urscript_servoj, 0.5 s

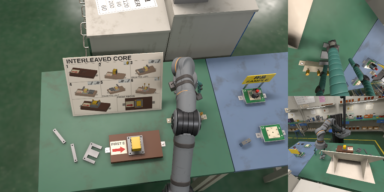R joints 54 1 43 62 -39 82 -98, 374 -567 863, -14 -22 -96, 42 -90 15, 98. Torso joints 613. Base. Camera 211 91 2088, 23 -38 -89, -79 -61 5
servoj([0.9385, 0.0199, 0.7551, 1.0821, -0.6741, 1.4339, -1.7082])
rq_move(60)
set_torso([0.613])
set_base([0.000, 0.000, 0.0000])

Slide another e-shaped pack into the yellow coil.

servoj([0.8432, -0.0089, 0.4190, 1.5876, -0.6593, 1.3089, -1.4236])
rq_move(83)
